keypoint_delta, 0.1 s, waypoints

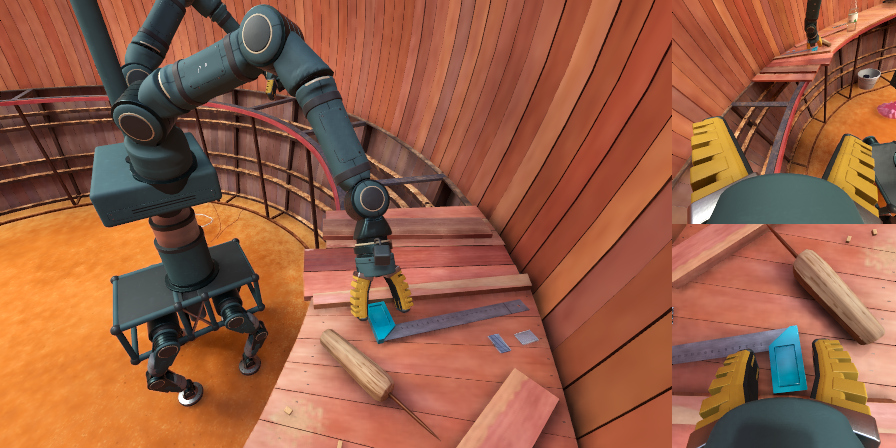R 83 442 368, 14 79 -59, -97 0 -24, 56. L -183 240 1222, 53 32 -78, -82 41 -39, 87. Camera 479, 0 57 82, 100 0 0

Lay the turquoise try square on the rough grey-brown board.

R501511496497500499506500501 L500501500496501499504498502
